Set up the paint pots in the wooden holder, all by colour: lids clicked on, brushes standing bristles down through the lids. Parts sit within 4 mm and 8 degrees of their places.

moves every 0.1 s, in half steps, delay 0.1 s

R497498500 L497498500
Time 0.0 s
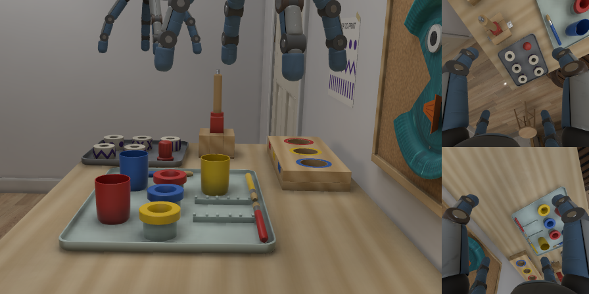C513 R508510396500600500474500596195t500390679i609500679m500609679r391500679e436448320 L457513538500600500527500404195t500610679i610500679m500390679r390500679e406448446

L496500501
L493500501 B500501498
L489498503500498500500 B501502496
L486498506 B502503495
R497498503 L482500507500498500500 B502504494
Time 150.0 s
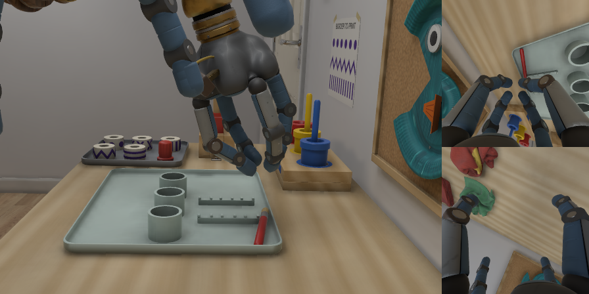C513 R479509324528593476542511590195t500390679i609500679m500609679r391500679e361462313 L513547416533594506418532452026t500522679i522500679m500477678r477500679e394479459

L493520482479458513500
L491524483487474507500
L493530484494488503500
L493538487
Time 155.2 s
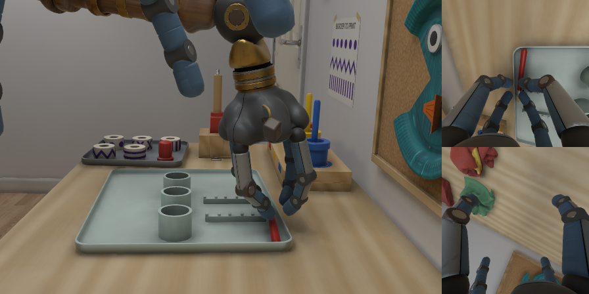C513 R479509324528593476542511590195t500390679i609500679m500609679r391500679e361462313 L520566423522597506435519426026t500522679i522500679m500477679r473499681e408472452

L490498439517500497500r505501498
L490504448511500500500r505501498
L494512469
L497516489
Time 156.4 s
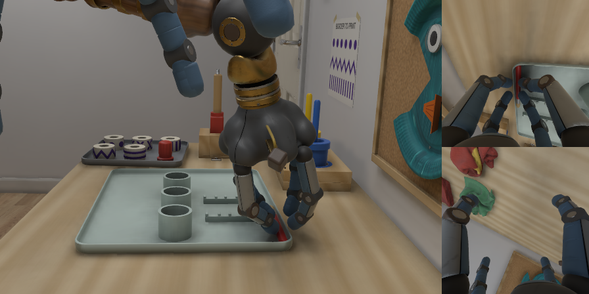C513 R479509324528593476542511590195t500390679i609500679m500609679r391500679e361462313 L521568417523596518436529429026t500523679i522500679m500477679r477500679e415466446

L503490506501500501500
L504486504500500503500
L509490503499498504500
L510498504
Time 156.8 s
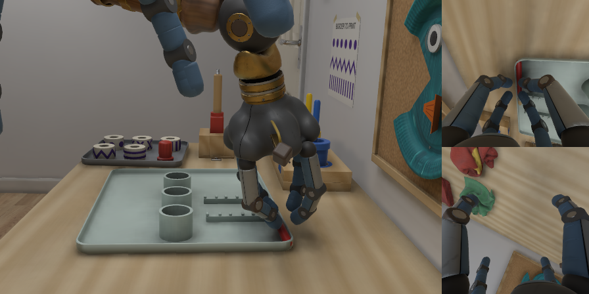C513 R479509324528593476542511590195t500390679i609500679m500609679r391500679e361462313 L522567418522596518435528429026t500523679i522500679m500477679r477500679e416465445

L506502503500500503500
L500504503
L499502507t500501500
L497502514
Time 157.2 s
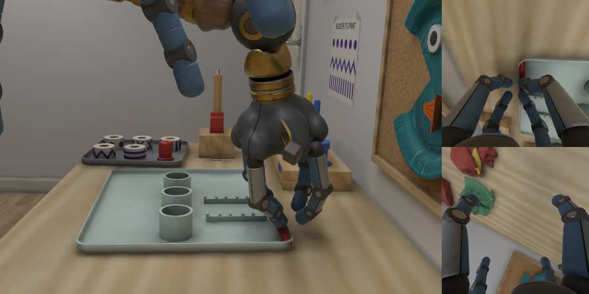C513 R479509324528593476542511590195t500390679i609500679m500609679r391500679e361462313 L524567418519596518435526429025t500521678i522500679m500477679r477500679e420463444

L496502521
L496500527t500502501
L496500530
L496500527t500503502
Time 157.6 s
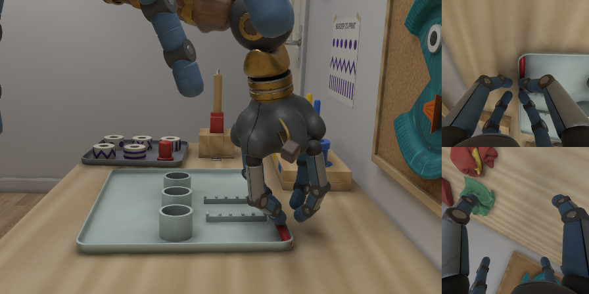C513 R479509324528593476542511590195t500390679i609500679m500609679r391500679e361462313 L524567422519596518435526429025t500521678i522500679m500477679r477500679e418465446

L496500518
hold
Lt500503501
hold
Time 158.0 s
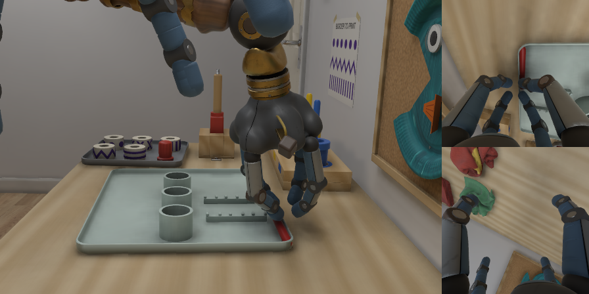C513 R479509324528593476542511590195t500390679i609500679m500609679r391500679e361462313 L524567425519596518435526429025t500522678i522500679m500477679r477500679e417466448

hold
Lt500504502
hold
hold
hold
Lt500504502
hold
hold
hold
hold
hold
Lt500504502
hold
hold
hold
hold
Lt500505502
hold
hold
hold
hold
Lt500504502
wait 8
L497494500t500503502
L499488493
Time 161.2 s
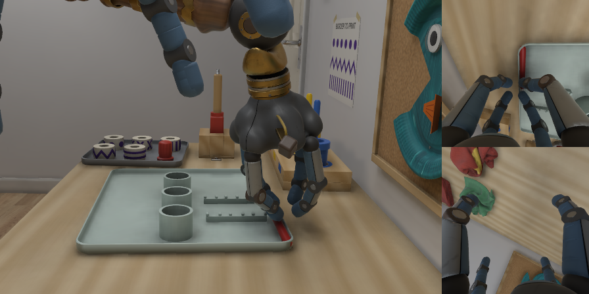C513 R479509324528593476542511590195t500390679i609500679m500609679r391500679e361462313 L524567425519596518435526429027t500524679i522500679m500477679r477500679e417466447

L500486472
L502490449t500498499
L502494435t500497498
L504496431
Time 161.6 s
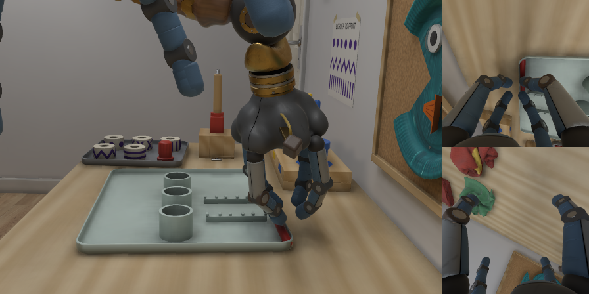C513 R479509324528593476542511590195t500390679i609500679m500609679r391500679e361462313 L524565417519596518435527429028t500525680i522500679m500477679r477500679e419463445

L502500441
L501502462
L498506482
L497508497
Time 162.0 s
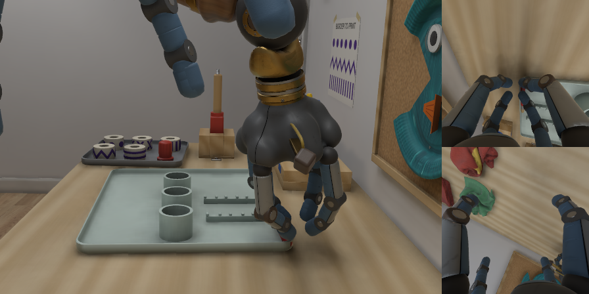C513 R479509324528593476542511590195t500390679i609500679m500609679r391500679e361462313 L525566405519596519435527429026t500523679i522500679m500477679r477500679e428454440

L496506504
L496500510
L496500516
L497500520t500501501
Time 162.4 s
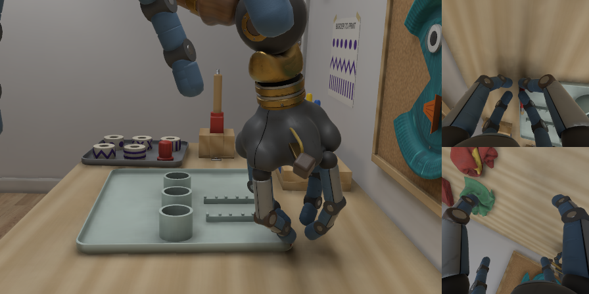C513 R479509324528593476542511590195t500390679i609500679m500609679r391500679e361462313 L525567406519596518435527429025t500522678i522500679m500477679r477500679e430454440

L496500521
L495502523
L496502524
L496502524
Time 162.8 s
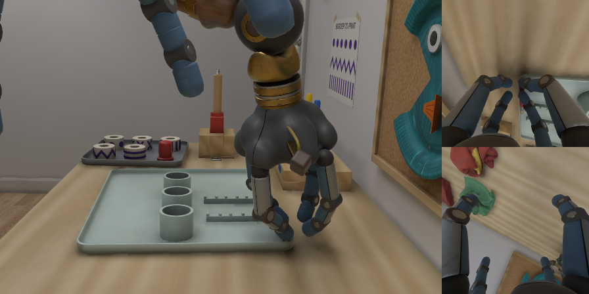C513 R479509324528593476542511590195t500390679i609500679m500609679r391500679e361462313 L525567409519596518435526429026t500523679i522500679m500477679r477500679e427457442

L496500524
L497500523
L497498514
hold
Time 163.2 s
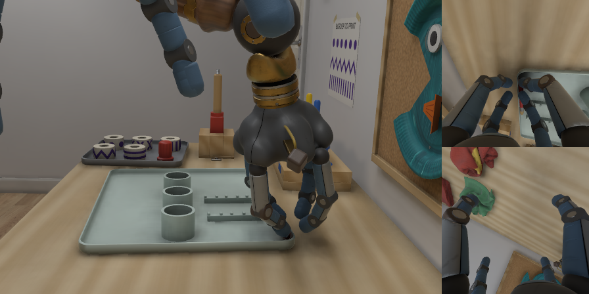C513 R479509324528593476542511590195t500390679i609500679m500609679r391500679e361462313 L525568414519596518435526429026t500523679i522500679m500477679r477500679e424460443

hold
hold
L500498508501496504500
L503498517503492511500
L506496525504494516500
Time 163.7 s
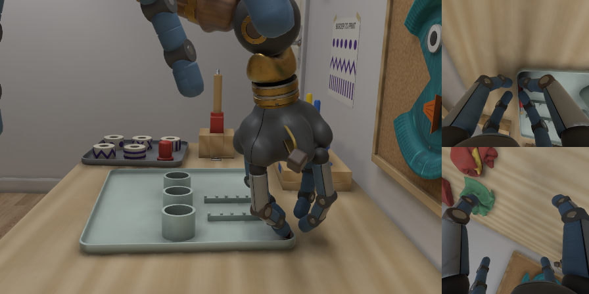C513 R479509324528593476542511590195t500390679i609500679m500609679r391500679e361462313 L525568414518597519436526428026t500523679i522500679m500477679r477500679e425459443

L504498532503496517500
L502498538502496518500
L498498545502496518500t500499499
L495498548502496516500
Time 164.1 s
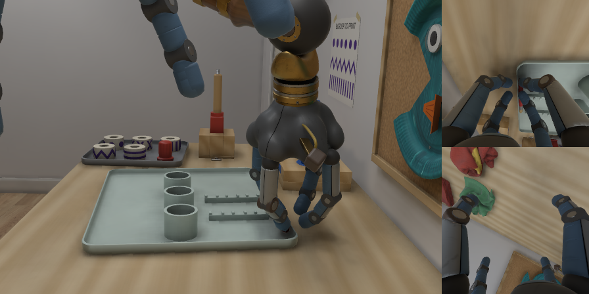C513 R479509324528593476542511590195t500390679i609500679m500609679r391500679e361462313 L526568420505597522436520426027t500523679i522500679m500477679r477500679e438451446

L495498548500496514500
L493496547
L490494547
L489496540
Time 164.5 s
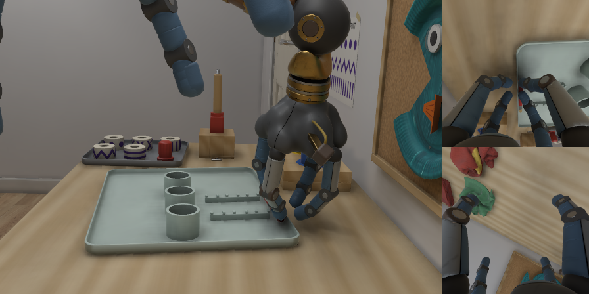C513 R479509324528593476542511590195t500390679i609500679m500609679r391500679e361462313 L526569430494597522436513424026t500523678i522500679m500477679r477500679e445449451

L492496531
L493498518e501498499
hold
Lt500500501
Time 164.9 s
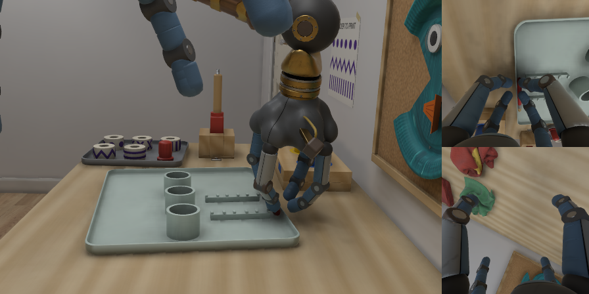C513 R479509324528593476542511590195t500390679i609500679m500609679r391500679e361462313 L524569437495597522436513424026t500523678i522500679m500477679r477500679e438455451

L497498503
hold
hold
hold
hold
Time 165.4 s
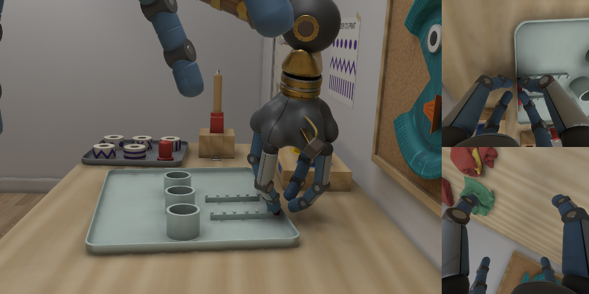C513 R479509324528593476542511590195t500390679i609500679m500609679r391500679e361462313 L524568437495597522436514425026t500522679i522500679m500477679r477500679e438454450

L500496500501490499500t500501500
L503494497503482497500t500501499
L501496496503482497500
L497500497504484496500
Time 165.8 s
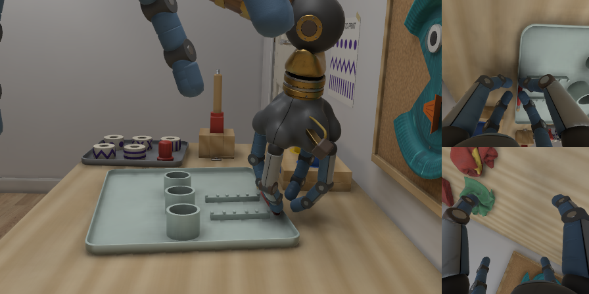C513 R479509324528593476542511590195t500390679i609500679m500609679r391500679e361462313 L525568436494597523443516419026t500523679i522500679m500477679r477500679e441452451

L496498504504484496500
L492498511504484496500t500499501
L490496521504484496500
L489496531506482497500
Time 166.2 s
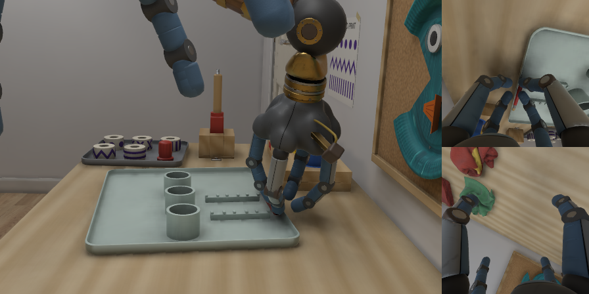C513 R479509324528593476542511590195t500390679i609500679m500609679r391500679e361462313 L525568437494596526454520414026t500523679i522500679m500477679r477500679e443451451

L488496541506482497500
L489496545506486497500
L488498547
L490498547500498500500
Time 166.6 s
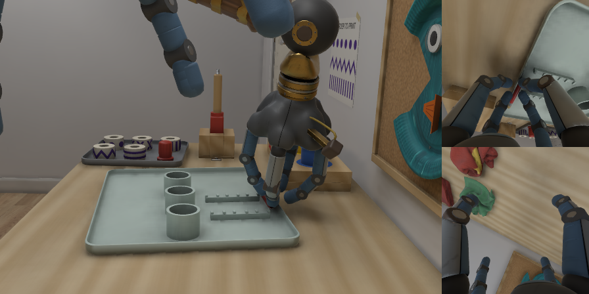C513 R479509324528593476542511590195t500390679i609500679m500609679r391500679e361462313 L523568445492595529465524410026t500522679i522500679m500477679r477500679e438455451

L490498547
L493498544
L493498538
L493500533
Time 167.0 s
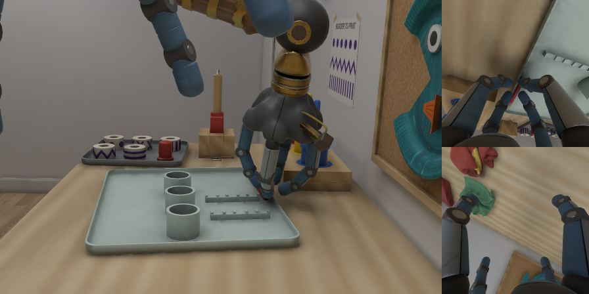C513 R479509324528593476542511590195t500390679i609500679m500609679r391500679e361462313 L522568455492596528465524409026t500522679i522500679m500477679r477500679e432461454

L495500525
L496496518t500501500
L496486510500504500500
L496478504496510501500t500502500i502500501m500498500r498500500
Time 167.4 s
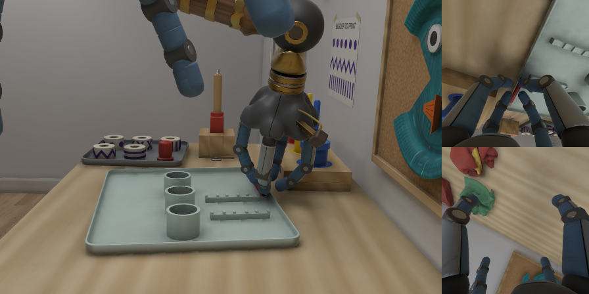C513 R479509324528593476542511590195t500390679i609500679m500609679r391500679e361462313 L521568459492596528465524410026t500523679i522500679m500477679r477500679e430463455

L486482503487516502500t500505500i505500501m500495500r495500500
L473488507479520499500i505500500e451530505
L469492514475522497500r497500500
L475494520475522497500
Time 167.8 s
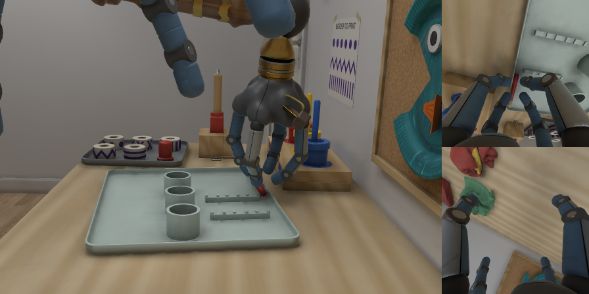C513 R479509324528593476542511590195t500390679i609500679m500609679r391500679e361462313 L517564459496598518453514413035t500527679i527500679m500473679r473500679e421468456

L485502527475522497500
L493506530477520497500
L496504518486512497500
hold
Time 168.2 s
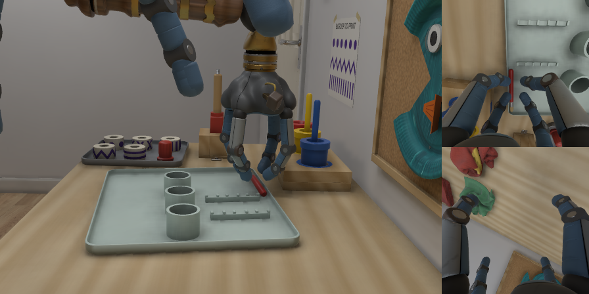C513 R479509324528593476542511590195t500390679i609500679m500609679r391500679e361462313 L515564464500600501440501420036t500528679i528500679m500472679r472500679e412475462

L497500503
hold
hold
hold
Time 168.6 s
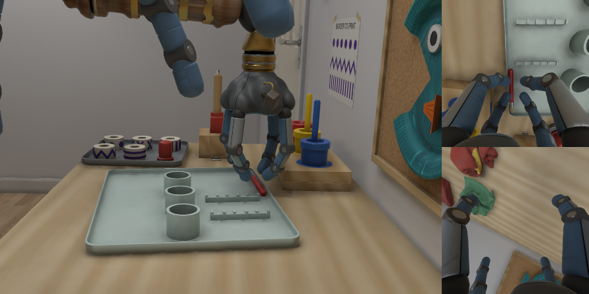C513 R479509324528593476542511590195t500390679i609500679m500609679r391500679e361462313 L515565464500600500439500421036t500528679i528500679m500472679r472500679e411476463

hold
hold
L499498501
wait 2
L499510499
L500520494
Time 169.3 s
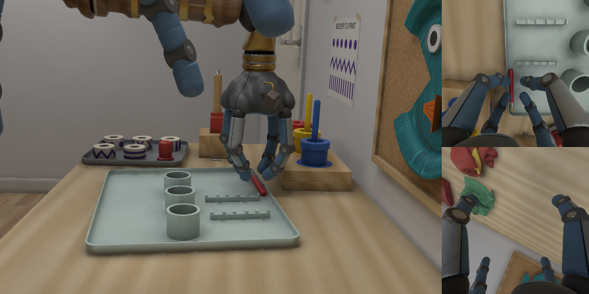C513 R479509324528593476542511590195t500390679i609500679m500609679r391500679e361462313 L515565464500600500439500420036t500528679i528500679m500472679r472500679e412475463

L499518496
L497512500
L494508503
L490504507
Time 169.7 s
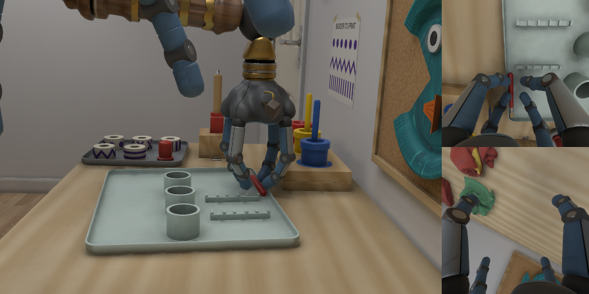C513 R479509324528593476542511590195t500390679i609500679m500609679r391500679e361462313 L515568463500600500439500420036t500528679i527500679m500473679r472500679e413475463

L485504513
L482504516
L482504516
L480504517
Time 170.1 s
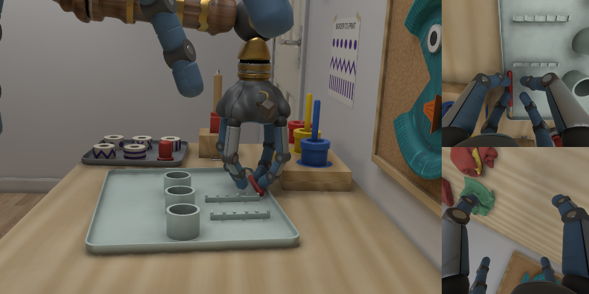C513 R479509324528593476542511590195t500390679i609500679m500609679r391500679e361462313 L513568465501600500439501420035t500528679i527500678m500473678r472500679e410477465

L479504519m499498501
L479504513i502499501
L480504511m499497501
L482500510
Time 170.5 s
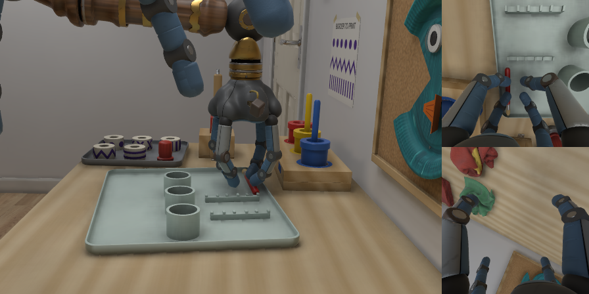C513 R479509324528593476542511590195t500390679i609500679m500609679r391500679e361462313 L509569467501600500439501421035t500528679i527500678m500474678r472500679e405479467

L489484500
L497468489
L504464470m500501500
L510472459i499500500
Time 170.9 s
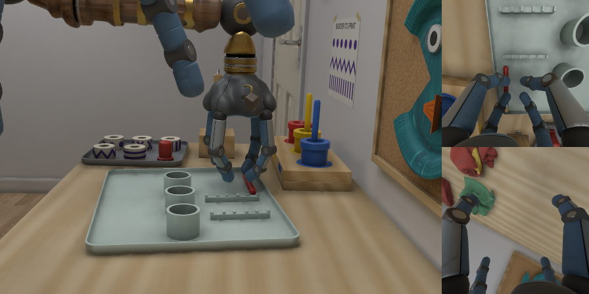C513 R479509324528593476542511590195t500390679i609500679m500609679r391500679e361462313 L507565467501600500439500420037t500528679i528499679m500471679r472500679e403480468

L508486472
hold
L497498503
hold
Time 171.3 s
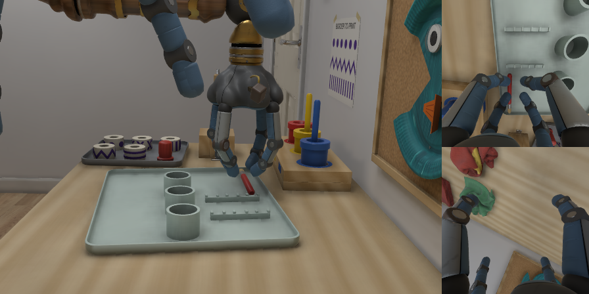C513 R479509324528593476542511590195t500390679i609500679m500609679r391500679e361462313 L509562461500600500439500420036t500528679i528499679m500472679r472500679e405478465

hold
hold
hold
hold
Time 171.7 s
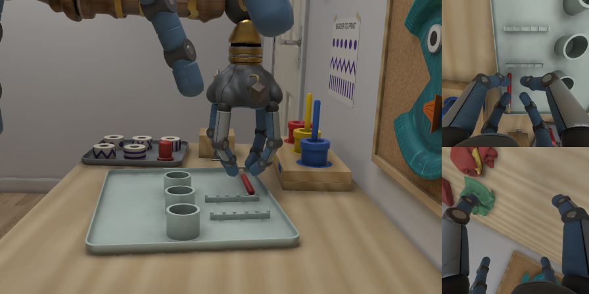C513 R479509324528593476542511590195t500390679i609500679m500609679r391500679e361462313 L509561461500600500439500420036t500528679i528499679m500472679r472500679e405479465

hold
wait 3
L509518511500506500500
L519536518500510500500
L514538514e531488491
